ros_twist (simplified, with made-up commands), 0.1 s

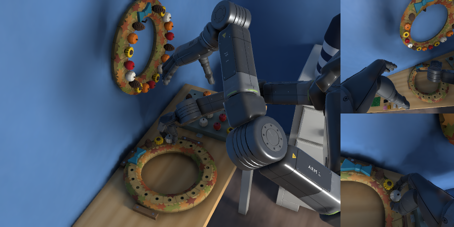R 620 -185 62, 0 0 -100, 77 -64 0, 37, tips 14 20 124, 24 71 125, 6 72 125, -10 42 57, -22 42 51. L 500 -13 481, 0 0 -100, -100 0 0, 96, tips 15 12 123, 21 -106 124, 4 -106 125, -13 -107 122, -28 -104 102. Base. Camera 315 853 1139, 21 -72 -66, -97 -23 -5

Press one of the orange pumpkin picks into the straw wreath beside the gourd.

right_twist: {linear: {x: 0.000, y: 0.000, z: 0.037}, angular: {x: 0.00, y: 0.00, z: 0.00}}
right_gripper: {position: 0.042}
right_thumb: {thumb_x: 0.000, thumb_y: -0.017, thumb_z: 0.000}
right_index: {index_x: 0.000, index_y: 0.019, index_z: 0.000}
right_middle: {middle_x: 0.000, middle_y: 0.015, middle_z: 0.000}
right_ring: {ring_x: 0.000, ring_y: 0.000, ring_z: 0.000}
right_little: {little_x: 0.000, little_y: -0.006, little_z: 0.012}
left_twist: {linear: {x: 0.000, y: 0.000, z: 0.000}, angular: {x: 0.00, y: 0.00, z: 0.00}}
left_gripper: {position: 0.096}
left_thumb: {thumb_x: 0.000, thumb_y: 0.000, thumb_z: 0.000}
left_index: {index_x: 0.000, index_y: 0.000, index_z: 0.000}
left_middle: {middle_x: 0.000, middle_y: 0.000, middle_z: 0.000}
left_ring: {ring_x: 0.000, ring_y: 0.000, ring_z: 0.000}
left_little: {little_x: 0.000, little_y: 0.000, little_z: 0.000}
cmd_vel: {linear: {x: 0.000, y: 0.000}, angular: {z: 0.00}}
